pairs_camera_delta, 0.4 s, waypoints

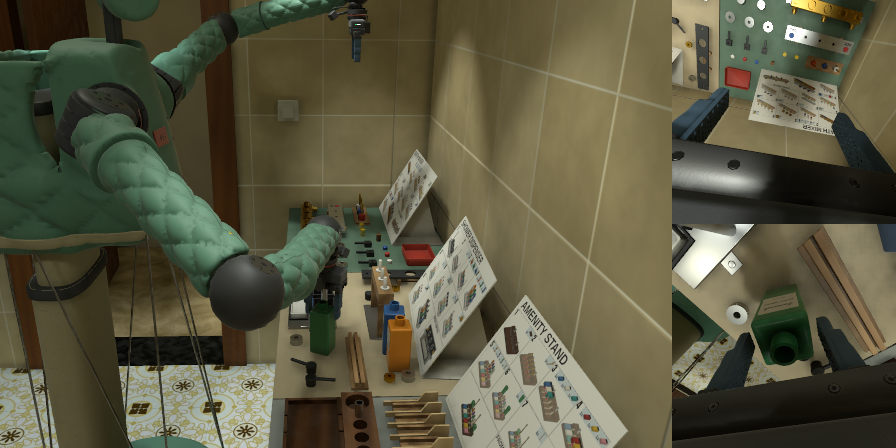R -33 217 1468, -2 94 35, 92 15 -36, 67. L 68 -570 1997, -1 94 35, -4 -35 94, 110. Base. Camera 835, 1 -94 -35

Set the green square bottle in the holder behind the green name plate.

R: position x=+0 y=+9 z=+4 rotation rx=+0.2 ry=+0.1 rz=-0.2 grip=-48 | L: position x=+0 y=+0 z=+0 | base forward=+0 left=+0 turn_left=+0.0
